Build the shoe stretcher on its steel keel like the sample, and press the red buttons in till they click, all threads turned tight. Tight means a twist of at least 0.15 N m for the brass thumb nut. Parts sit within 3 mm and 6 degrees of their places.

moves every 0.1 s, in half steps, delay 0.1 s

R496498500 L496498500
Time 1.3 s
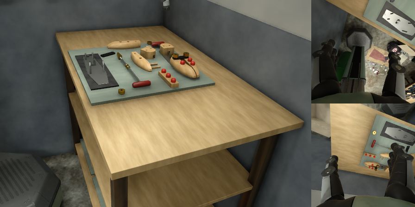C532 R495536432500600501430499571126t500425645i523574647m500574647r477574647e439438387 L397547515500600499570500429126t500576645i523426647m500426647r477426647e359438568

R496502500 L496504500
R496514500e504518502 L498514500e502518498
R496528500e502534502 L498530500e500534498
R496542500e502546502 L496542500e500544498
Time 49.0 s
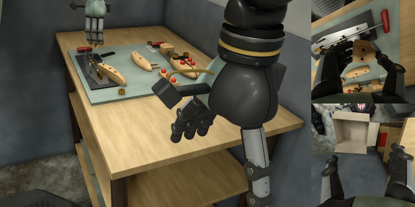C532 R524563314500600501459499591126t500425645i523574647m500574647r477574647e455466290 L447590510500600500493500600052t500538645i523469646m500468646r477468647e395493549

L460510484500448500500
L478514490500468500500
L489512493
hold
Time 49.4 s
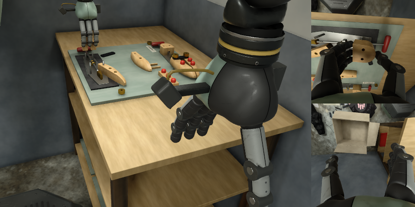C532 R524563314500600501459500591126t500425645i523574647m500574647r477574647e455466290 L440592508500600500460500592052t500538645i523469646m500468646r477468647e389495551

L499500496500500500500
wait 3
L502500496
hold
hold
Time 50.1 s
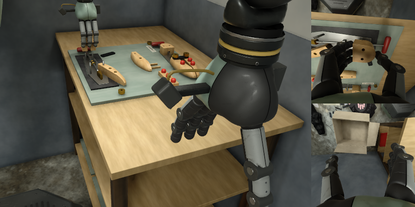C532 R524563314500600501459499591126t500425645i523574647m500574647r477574647e455466290 L440592508500600500460500592052t500538645i523469646m500468646r477468647e389495551

hold
L499508493499496498500
L501518492496492498500
L501520492497492500500
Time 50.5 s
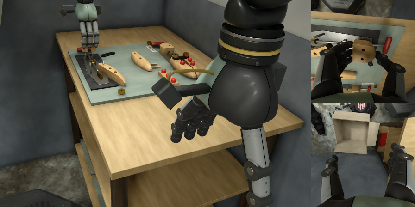C532 R524563314500600501459499591126t500425645i523574647m500574647r477574647e455466290 L440594507500600499458501591052t500538645i523469646m500468646r477468647e389496551

L499518493
L500514494499498498500
L499512496
hold
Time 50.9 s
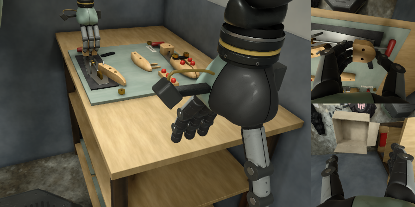C532 R525563314500600501459499591126t500425645i523574647m500574647r477574647e455466290 L441597507501600498455503589052t500538645i523469646m500469646r477468647e389498551

hold
hold
L500508494
L499516496
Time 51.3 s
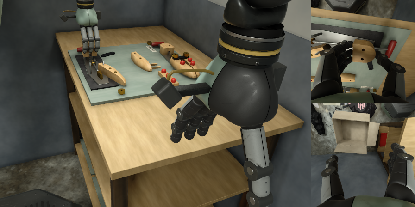C532 R524563314500600501459499591126t500425645i523574647m500574647r477574647e455466290 L441598507501600497455503589052t500538645i523469646m500469646r477468647e389499551

L499520496
L499520496
L498518494
L499514496
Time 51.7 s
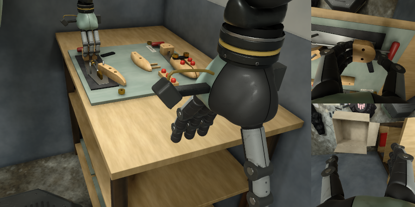C532 R525563314500600501459499591126t500425645i523574647m500574647r477574647e455466290 L441602507501600497455503589052t500538645i523469646m500469646r477468647e390501551

hold
L499502496
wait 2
L499500496501500502500t500491498i500505499m500505499r500505499
L499498496t500501500i500501500m500501500r500501500
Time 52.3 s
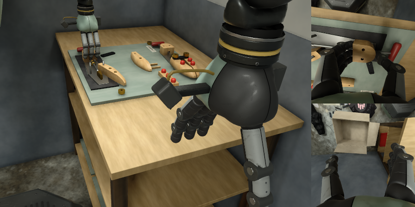C532 R524563314500600501459499591126t500425645i523574647m500574647r477574647e455466290 L441604507501600497455503589052t500538645i523469646m500469646r477468647e390502551

Li500499500m500499500r500499500
L499496496500502500500
L502484496t500499500i500499500m500498500r500498500
L509472495500506500500t500501500i500498500e500486500
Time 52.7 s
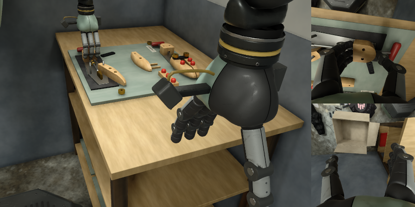C532 R525563314500600501459499591126t500425645i523574647m500574647r477574647e455466290 L441603507500600498456502590055t500540645i523468647m500467647r477467647e391501551

L533476493500528500500t500504500i500494500m500495500r500495500e529480491
L560488491502552499500t500507500i500490500m500491500r500492500
L583496487503570500500t500504500i500492500
L599498487501582502500t500501500
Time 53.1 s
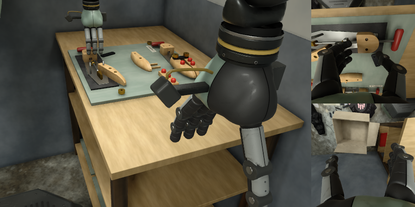C532 R524563314500600501459500591126t500425645i523574647m500574647r477574647e455466290 L448598506500600498475502597063t500543645i523463647m500463647r477462647e397497549

L605496487500588500500t500499500e586486459
L600496488502588499500
L602494487502590499500
L596496487501584502500
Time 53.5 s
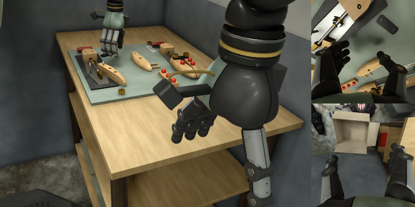C532 R525563314500600501459500591126t500425645i523574647m500574647r477574647e454466290 L470598505499600499538501592069t500545645i523458647m500458647r477458647e416494541

L585502488500572500500
L569506489502560499500
L546512492502542499500
L522516495502522499500e526508478
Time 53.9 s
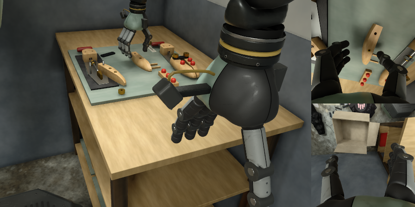C532 R525563314500600501459500591126t500425645i523574647m500574647r477574647e454466290 L489598503499600500581501558069t500544645i523458647m500458646r477458647e430492530

L506512498
L500502497500502500500
hold
L499500496
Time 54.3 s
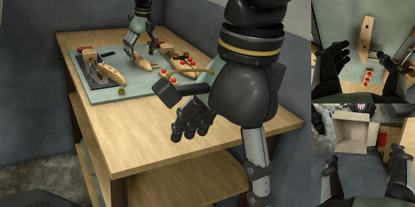C532 R524563314500600501459500591126t500425645i523574647m500574647r477574647e454466290 L493600502499600500587501550069t500544645i523458647m500458646r477458647e433492527

Lt500498500i500502500m500502500r500502500
L497502497500500497500t500495500i500505500m500505500r500505500
L496506498t500495500
L496516498499498498500t500495500i500505500m500505500r500505500
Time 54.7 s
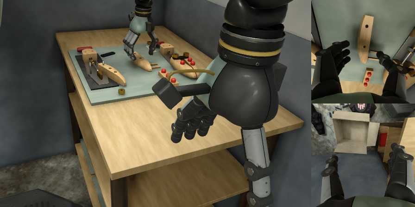C532 R525563314500600501459499591126t500425645i523574647m500574647r477574647e454466290 L493600502500600500587500550066t500543645i523460647m500460647r477460647e433492527

L499526498t500495500i500505500m500505500r500505500
L500532497t500495500i500505500m500505500r500505500
L499532496t500495500i500505500m500505500r500505500
L496526495t500495500i500505500m500505500r500505500
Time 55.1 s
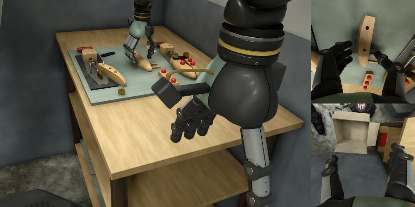C532 R524563314500600501459499591126t500425645i523574647m500574647r477574647e454466290 L493605503500600499586500550054t500537645i523466647m500466647r477466647e433495527

L496518495t500495500i500505500m500505500r500505500
Lt500495500i500505500m500505500r500505500
L497502497t500495500i500505500m500505500r500505500
Lt500495500i500505500m500505500r500505500
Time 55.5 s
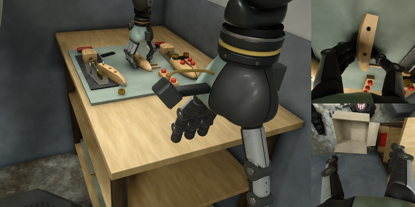C532 R525563314500600501459499591126t500425645i523574647m500574647r477574647e454466290 L493609503500600500586500550043t500532645i523472647m500471647r477472647e434498527

Lt500495500i500505500m500505500r500505500
Lt500495500i500505500m500505500r500505500
Lt500495500i500505500m500505500r500505500
Lt500500499i500501500m500501500r500505500
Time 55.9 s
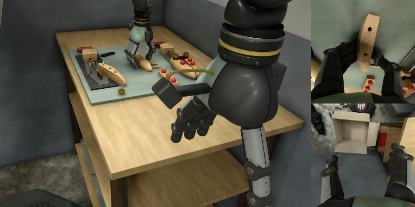C532 R525563314500600501459499591126t500425645i523574647m500574647r477574647e454466290 L493609503500600499586500550033t500527645i523477647m500477647r477477647e434498527

Lt500501500r500505500
Lt500493498i500504499m500504499r500503499
Lt500477492i500512496m500511496r500509496
Lt500466485i500518494m500518494r500515494
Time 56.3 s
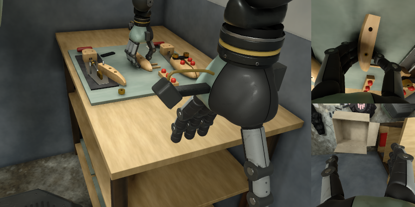C532 R525563314500600501459499591126t500425645i523574647m500574647r477574647e454466290 L493609503500600499586500550032t500528645i523478647m500478647r477481647e434498527

Lt500464482i500520493m500520493r500518493
hold
hold
Lt500466483
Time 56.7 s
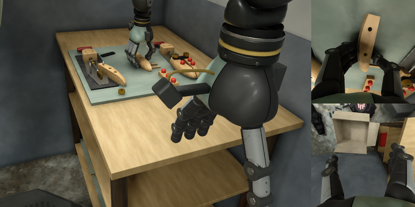C532 R525563314500600501459499591126t500425645i523574647m500574647r477574647e454466290 L493609503500600499586500550028t500524644i523479647m500479646r477481646e434498527

Li500520492
L497500497
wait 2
L497498497
L496492495
L494476492502502499500
L486464486502504499500
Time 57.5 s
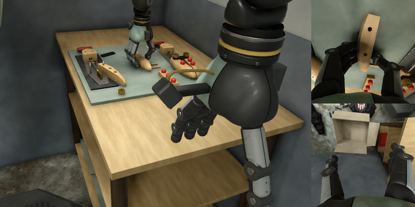C532 R525563314500600501459499591126t500425645i523574647m500574647r477574647e454466290 L492608502500600499586500550028t500524644i523479647m500479646r477481646e433497528

L462460461500510500500
L436466437500516503500
L423468421500522500500e487482509
L419468420500522500500e490478503
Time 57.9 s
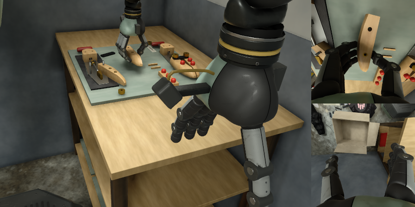C532 R524563314500600501459499591126t500425645i523574647m500574647r477574647e454466290 L483599493501600500591500542028t500524644i523479647m500479646r477481646e430492530

L419468420500522500500
L420468418500522500500
L419466417498522501500
L420468418500522503500e511482482
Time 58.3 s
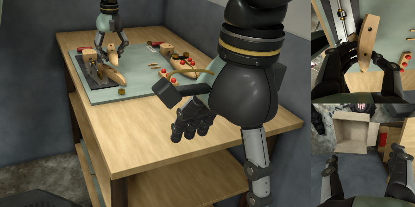C532 R525563314500600501459499591126t500425645i523574647m500574647r477574647e455466290 L465592476501600500597499526028t500524644i523479647m500479646r477481646e429487529

L425480422501522502500e520486475
L431494428500520500500e522498476
L455516454498512501500
L479530478
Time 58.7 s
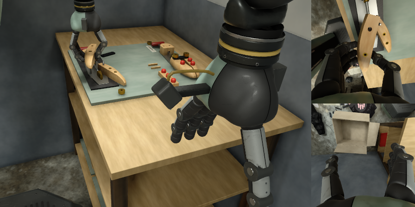C532 R524563314500600501459499591126t500425645i523574647m500574647r477574647e455466290 L449589461501600500599499511028t500524644i523479647m500479646r477481646e435483521

L494524492
L499508496
hold
L499500496500502500500
